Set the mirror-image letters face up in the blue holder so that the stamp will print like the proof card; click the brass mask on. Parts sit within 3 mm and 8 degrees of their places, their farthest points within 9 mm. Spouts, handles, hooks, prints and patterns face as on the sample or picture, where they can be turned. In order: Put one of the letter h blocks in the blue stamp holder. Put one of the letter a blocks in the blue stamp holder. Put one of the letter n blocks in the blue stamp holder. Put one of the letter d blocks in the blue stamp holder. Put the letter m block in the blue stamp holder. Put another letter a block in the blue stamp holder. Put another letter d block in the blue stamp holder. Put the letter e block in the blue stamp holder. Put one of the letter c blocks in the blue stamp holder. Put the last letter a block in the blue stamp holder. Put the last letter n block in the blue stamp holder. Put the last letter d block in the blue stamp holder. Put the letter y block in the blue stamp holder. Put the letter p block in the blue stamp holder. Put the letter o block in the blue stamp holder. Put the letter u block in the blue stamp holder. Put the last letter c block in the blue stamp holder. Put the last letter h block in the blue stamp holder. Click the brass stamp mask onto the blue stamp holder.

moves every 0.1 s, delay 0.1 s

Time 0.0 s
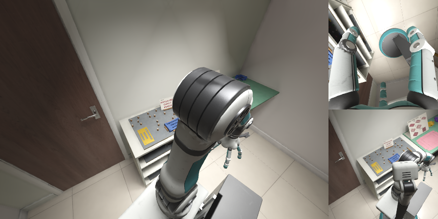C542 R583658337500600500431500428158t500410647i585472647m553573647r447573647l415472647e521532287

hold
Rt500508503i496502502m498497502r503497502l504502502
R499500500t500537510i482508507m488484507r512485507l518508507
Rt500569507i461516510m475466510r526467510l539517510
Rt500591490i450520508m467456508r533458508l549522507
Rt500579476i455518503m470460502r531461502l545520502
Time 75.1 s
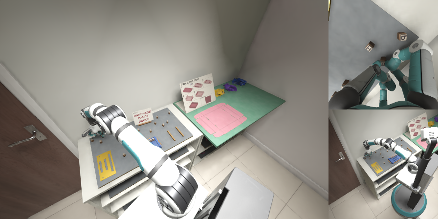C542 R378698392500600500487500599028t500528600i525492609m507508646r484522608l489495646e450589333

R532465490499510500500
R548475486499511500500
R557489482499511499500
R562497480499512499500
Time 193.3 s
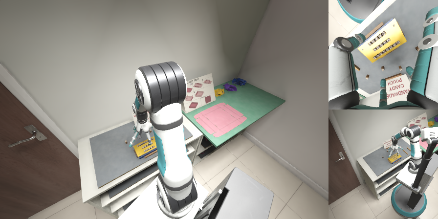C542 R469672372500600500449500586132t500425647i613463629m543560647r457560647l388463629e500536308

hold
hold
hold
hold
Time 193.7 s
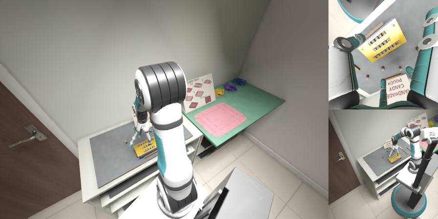C542 R469672372500600500449500586132t500425647i613463629m543560647r457560647l388463629e500536308

hold
hold
hold
hold
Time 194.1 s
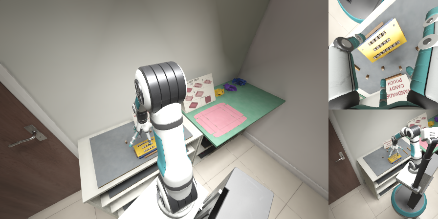C542 R469672372500600500449500586132t500425647i613463629m543560647r457560647l388463629e500536308

done
